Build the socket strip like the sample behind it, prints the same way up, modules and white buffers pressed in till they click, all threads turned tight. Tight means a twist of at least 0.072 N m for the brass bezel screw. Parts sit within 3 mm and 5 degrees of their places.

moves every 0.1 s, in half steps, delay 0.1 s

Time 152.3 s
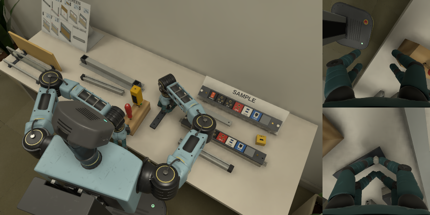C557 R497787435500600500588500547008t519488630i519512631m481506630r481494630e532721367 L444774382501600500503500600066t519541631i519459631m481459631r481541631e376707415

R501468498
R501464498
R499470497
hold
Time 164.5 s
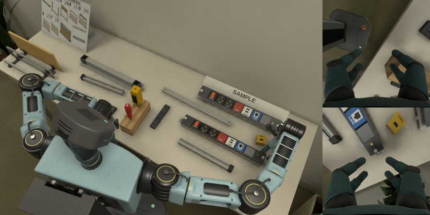C557 R611763359500600500588500547042t518470631i519528631m481528631r481472631e562707299 L430774390501600500504500600066t519541631i519459631m481459631r481541631e354706409

R474362511499508502500t500501500e504492523 L481498597e483490490
R453382522499516502500i500499500r500501500e502488529 L495500571
R421412536498526499500m500499500e501490519 L498500540
R393440548498536499500t500501500e499494511
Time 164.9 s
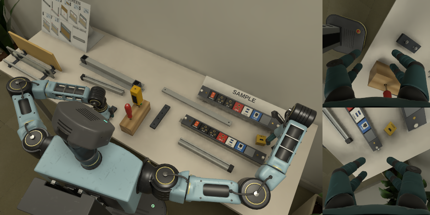C557 R608737360500600501590500544044t518470631i519530631m481530631r481470631e562705303 L422774408500600499503501600066t519541631i519459631m481459631r481541631e347705406

R362468563498544499500e499496511
R343486573499552502500
R328496579501556503500
R323500580501558503500
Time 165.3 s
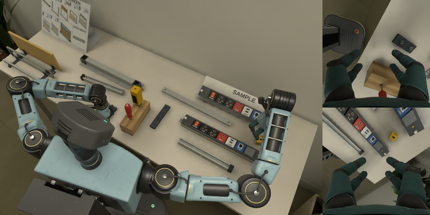C557 R592729368501600500596499527043t518471631i519530631m481530631r481470631e563704304 L422774410500600500503500600066t519541631i519459631m481459631r481541631e347705406

R320502581501558503500
R320502581501558503500
R319500583501560503500
R319500583501560503500e483488609
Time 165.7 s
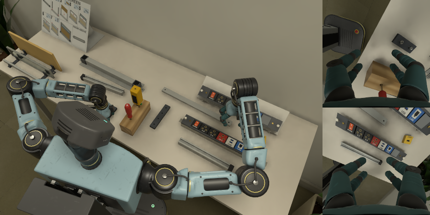C557 R561729383501600500600499491043t518471631i519530631m481530631r481470631e563704313 L422774410500600500503500600066t519541631i519459631m481459631r481541631e347705406

R319500583501558503500e474468613
R320500581501558503500e463456617
R320500581501558503500e449448620
R322500582501560503500e435454626
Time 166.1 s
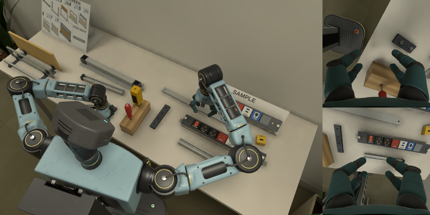C557 R536729396501600500593499463043t518471631i519530631m481530631r481470631e560701331 L422774410499600500503500600066t519541631i519459631m481459631r481541631e347705406

R322500582501560503500e419464629
R322500582502560501500e402468627
R320500581502558501500
R321502579502558501500
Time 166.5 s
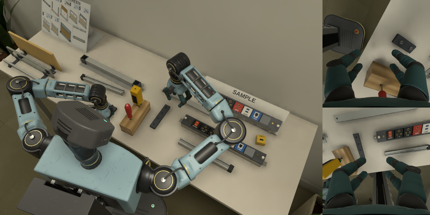C557 R505729411501600499573499432043t518471631i519530631m481529631r481470631e548694352 L422774410500600500503500600066t519541631i519459631m481459631r481541631e347705406

R325500577502558501500
R334502573502554501500 L501498498
R355502564503548502500
R382502551503540502500
